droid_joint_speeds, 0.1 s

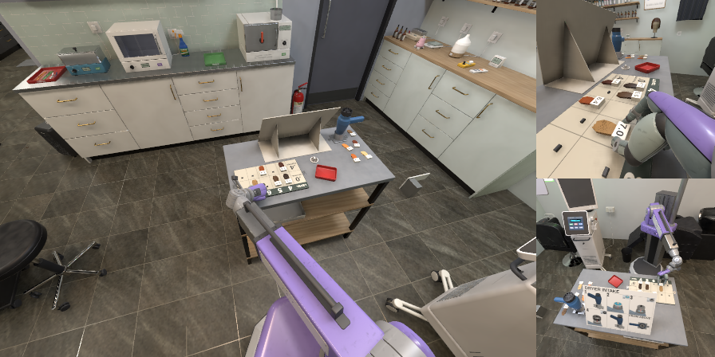R joints -53 73 127 -56 -62 143, 575 458 23, 51 37 -77, 60 -80 1, 7, tips 19 28 121, 16 68 123, 7 32 70, -8 29 65, -17 31 57. Torso joints 663. Base. Head 20 50. Camera 26 197 818, 61 22 -77, 34 -94 0

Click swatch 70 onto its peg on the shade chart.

[0.00, 0.06, -0.014, 0.02, -0.03, -0.05, 1.00, 0.000, 0.000, 0.000, 0.000, 0.000, 0.000, 0.000, 0.000, 0.000, 0.000, 0.000, 0.000, 0.000, 0.000, 0.000, 0.000, 0.000, 0.000, 0.00, 0.00, 0.00]
